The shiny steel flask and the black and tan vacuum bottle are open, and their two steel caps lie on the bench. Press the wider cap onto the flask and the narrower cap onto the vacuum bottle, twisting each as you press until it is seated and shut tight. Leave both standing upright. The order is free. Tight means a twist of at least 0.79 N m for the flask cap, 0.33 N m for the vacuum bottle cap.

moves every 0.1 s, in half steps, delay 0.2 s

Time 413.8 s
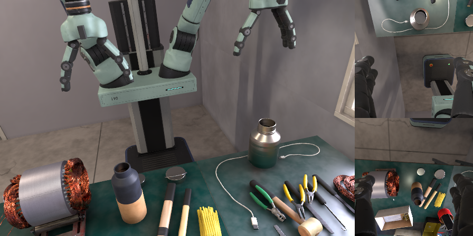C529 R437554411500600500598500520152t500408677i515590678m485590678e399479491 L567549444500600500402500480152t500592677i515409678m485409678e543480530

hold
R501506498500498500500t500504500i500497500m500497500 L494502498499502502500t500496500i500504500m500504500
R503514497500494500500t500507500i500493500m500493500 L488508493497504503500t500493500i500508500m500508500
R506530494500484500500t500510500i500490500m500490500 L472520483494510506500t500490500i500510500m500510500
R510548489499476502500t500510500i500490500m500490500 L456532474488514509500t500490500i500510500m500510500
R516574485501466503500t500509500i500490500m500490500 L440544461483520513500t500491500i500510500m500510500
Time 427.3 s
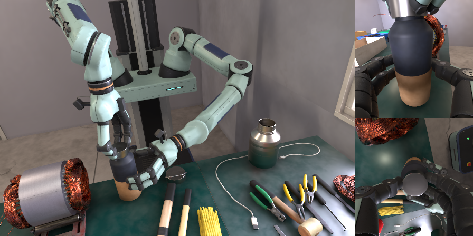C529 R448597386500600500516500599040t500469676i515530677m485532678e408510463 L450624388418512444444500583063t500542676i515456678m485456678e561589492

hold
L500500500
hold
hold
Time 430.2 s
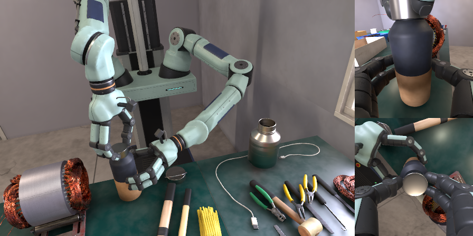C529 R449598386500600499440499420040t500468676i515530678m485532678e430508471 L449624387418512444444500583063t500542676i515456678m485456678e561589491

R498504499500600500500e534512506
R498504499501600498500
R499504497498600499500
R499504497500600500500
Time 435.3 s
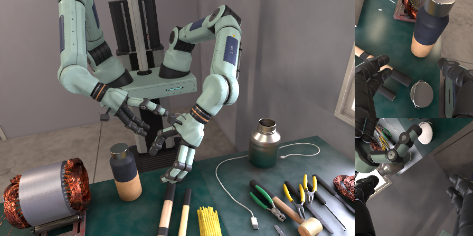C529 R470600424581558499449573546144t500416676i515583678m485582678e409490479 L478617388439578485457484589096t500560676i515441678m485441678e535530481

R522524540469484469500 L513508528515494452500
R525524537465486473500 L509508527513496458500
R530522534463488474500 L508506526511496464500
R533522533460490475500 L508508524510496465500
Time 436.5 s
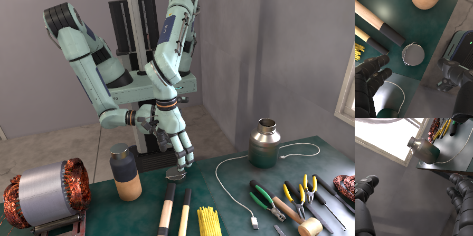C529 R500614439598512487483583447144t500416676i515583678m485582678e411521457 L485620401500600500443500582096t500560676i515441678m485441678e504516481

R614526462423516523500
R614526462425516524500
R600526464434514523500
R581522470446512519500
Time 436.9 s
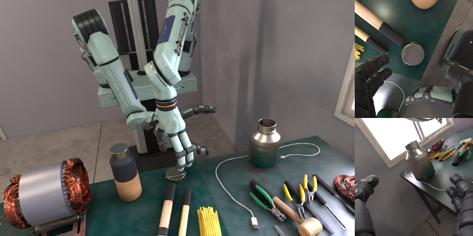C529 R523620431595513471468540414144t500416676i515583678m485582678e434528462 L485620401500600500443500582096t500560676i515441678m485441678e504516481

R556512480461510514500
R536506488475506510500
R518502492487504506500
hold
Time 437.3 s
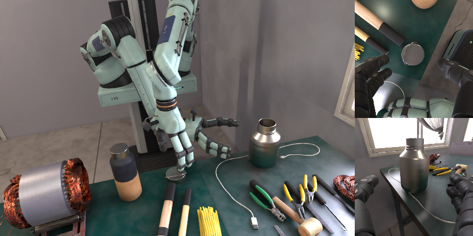C529 R538624425591512461460506409144t500416676i515583678m485582678e447533467 L485620401500600500443500582096t500560676i515441678m485441678e504516481

hold
hold
R507500498t500504500i500498500m500498500 L500512500t500497500i500502500m500502500
R515500493t500507500i500495500m500495500 L502526501t500495500i500504500m500504500
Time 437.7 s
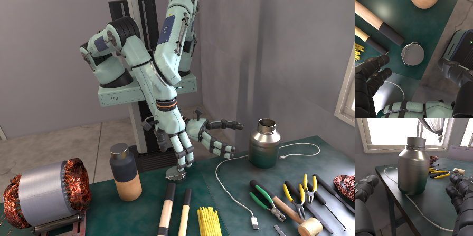C529 R540624424590512459458499409144t500416676i515583678m485582678e449533469 L485620401500600500443500582096t500560676i515441678m485441678e504516481

R530502487t500510500i500491500m500491500 L504546499501502498500i500504500
R545504482t500508500i500490500m500490500 L504560499t500497500i500505500m500504500
R556506475t500504502i500497501m500497501 L502562501t500498500i500505500m500504500
R561506473t500494500i500501500m500501500 L500556500t500497500m500504500
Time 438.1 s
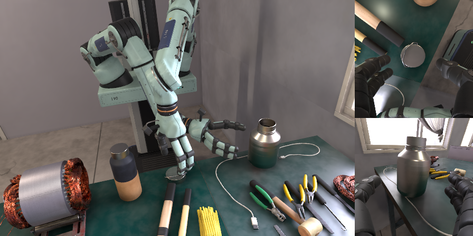C529 R545625422590512459459499409128t500425677i515576679m485575679e452536470 L486627401500600500444500583089t500555676i515444678m485444678e504520479

R558502476t500497499i500499499m500499499 L498540499t500496500m500502500
R550502480502500501500t500501499i500498499 L500524500t500488499i500508499m500508499
R536500483t500505499i500497499m500497499 L500510500t500499500i500501500m500500499
R522502491t500513501i500492501m500493501 Lm500501500
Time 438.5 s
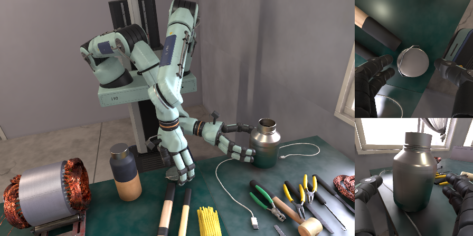C529 R557626417590512459459500409127t500424677i515573678m485572678e456543471 L486637401501600500444500583081t500552676i515449678m485448678e503525476

R510500495t500501500i500499500m500499500 L500500500m500498500
Rt500499500m500501500
Lt500501500
hold
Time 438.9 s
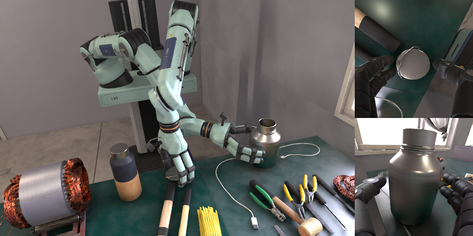C529 R561626415590512459459500409115t500431677i515568678m485568678e457544471 L486638401501600500444500583079t500551676i515450678m485450678e503525476

hold
Rt500503500i500497500m500496500 Lt500496500i500503500m500504500
R503500499t500505500i500495500m500495500 L499502502t500495500i500505500m500505500
Rm500495500 Lt500495500m500505500
Rt500503500i500495500m500495500 Lt500495500i500505500m500505500
R500498500t500502500i500495500m500495500 Lt500495500i500505500m500505500
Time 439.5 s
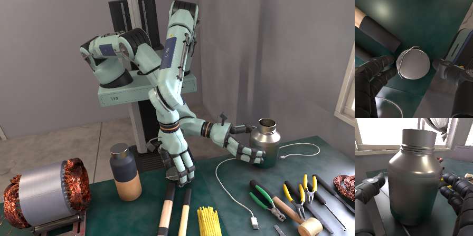C529 R562626415590512459459500409114t500431677i515568678m485567678e457544471 L486638401501600500444500583074t500549676i515452678m485452678e503525476

Rt500502500i500495500m500495500 Lt500495500i500505500m500505500
Rt500503500i500495500m500495500 Lt500495500i500505500m500505500
Rt500503500i500495500m500495500 Lt500499500i500501500m500505500
Rt500504500i500495500m500495500 Li500501500m500501500
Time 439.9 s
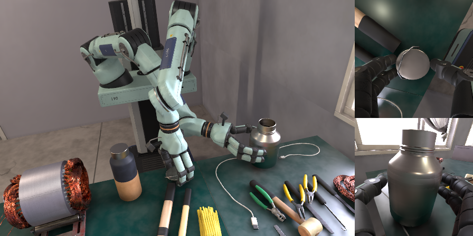C529 R562626415590512459459500409103t500435677i515561678m485560678e457544471 L486639401501600500444500583062t500543677i515458678m485459678e503525476

Rt500504500i500495500m500495500 Lt500488498i500510498m500508499
Rt500504500i500499500m500495500 Lt500476494i500518496m500516497
Rt500504500m500495500 L500498500t500468490i500524494m500523494
Rt500499500m500499500 L500492500i500524494m500523494
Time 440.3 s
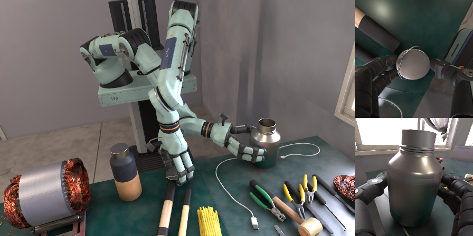C529 R562626415590512459459500409095t500439677i515557678m485556678e457544471 L486639401501600500444500583058t500541676i515459678m485460678e503525476

Rt500511500i500490500m500491500 L502480501t500470491i500526494m500525494
Rt500523499i500480499m500482499 L504466499500496500500
Rt500533496i500474497m500474497 L509454499502488501500
Ri500474497 L522442499502470501500
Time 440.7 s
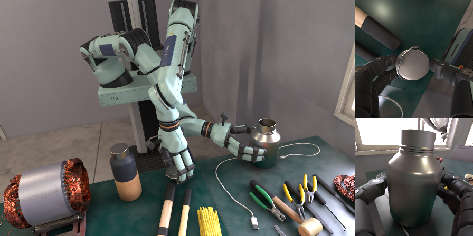C529 R562626415590512459459500409091t500442677i515556678m485554678e457544471 L486635401501600500443500582057t500539676i515459678m485461678e504523477

Rt500533495i500472497m500472496 L534438500500450500500
L551440499500426500500e520468516
L565448498502410501500
R500500500 L573450497502400501500
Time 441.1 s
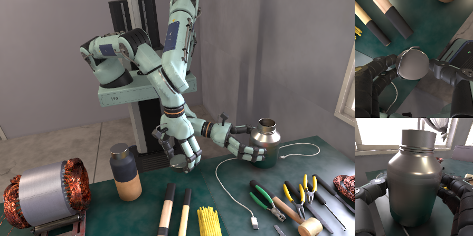C529 R562626415590512459459500409090t500443677i515556678m485554678e457544471 L492624401500600500423500564057t500539676i515459678m485461678e505518480

L572446494502398501500
L572448496503396499500
L574450495503394499500
L573454497503394499500
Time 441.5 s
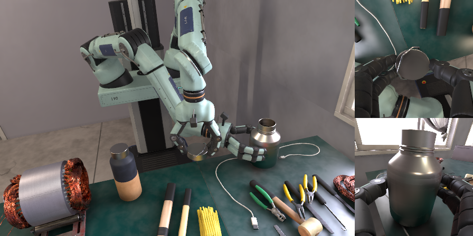C529 R562626415590512459459500409090t500443677i515556678m485554678e457545471 L509612400499600501401499485057t500539676i515459678m485461678e509512483

L577458500501396498500
L576464506501396496500
L577466511501396496500
L578470513501396498500
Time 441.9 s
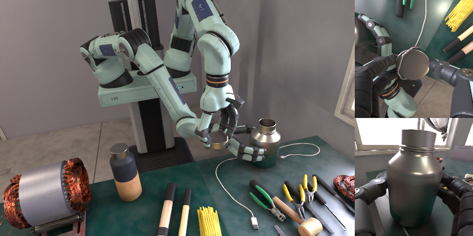C529 R562626415590512459459500409090t500443677i515556678m485554678e457544471 L525603400499600501440500420057t500539676i515459678m485461678e512511484

L579472512501396498500
L577474511501396498500
L572478511501400498500
L563480514501412498500
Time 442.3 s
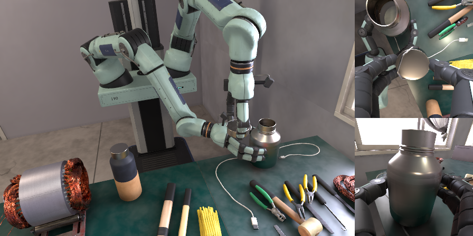C529 R562626415590512459459500409090t500443677i515556678m485554678e457545471 L540597402499600501504501400057t500539676i515459678m485461678e514510485

L553484513500428500500
L535488508498450499500
L523492506501470498500
L509494503501486498500
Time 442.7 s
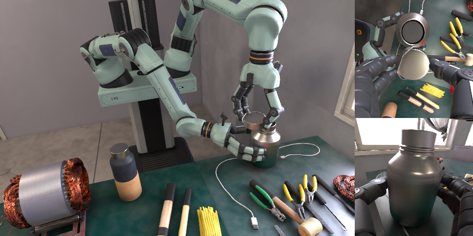C529 R562626415590512459459500409090t500443677i515556678m485554678e457544471 L553593405499600500563501422057t500539676i515459678m485461678e517510485

hold
hold
hold
L505502504503500499500
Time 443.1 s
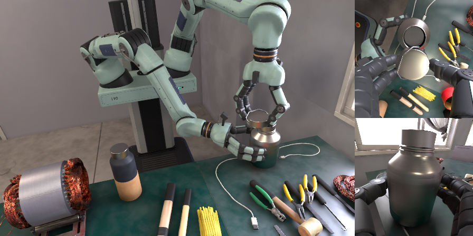C529 R562626415590512459459500409090t500443677i515556678m485554678e457544471 L554593405499600500567500426057t500539676i515459678m485461678e517510485

L511504506506500496500
L519508511512500491500
L526512516515500488500
L527516518516500486500
L524514517515500488500
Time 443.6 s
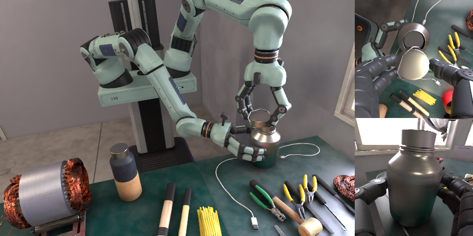C529 R562626415590512459459500409090t500443677i515556678m485554678e457544471 L557594408504600506568502426057t500539676i515459678m485461678e517514483

L517512511512500491500
L511510506
L503504503503500499500
L502500501
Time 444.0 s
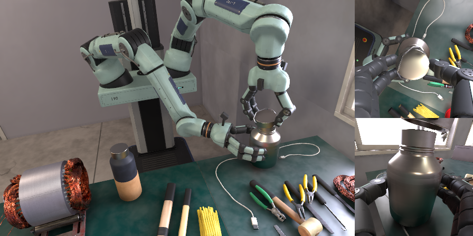C529 R562626415590512459459500409090t500443677i515556678m485554678e457544471 L562597411511598515568504427057t500539676i515459678m485461678e517519480

hold
hold
hold
L497502501
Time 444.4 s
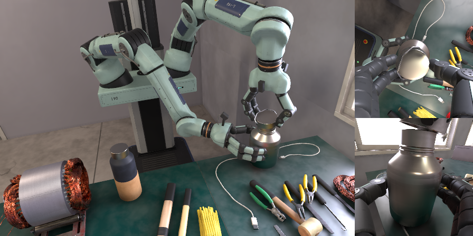C529 R562626415590512459459500409090t500443677i515556678m485554678e457544471 L563597411511598515568504427057t500539676i515459678m485461678e517519480

L497506501501498498500
L497508501
L500510500
L504508501
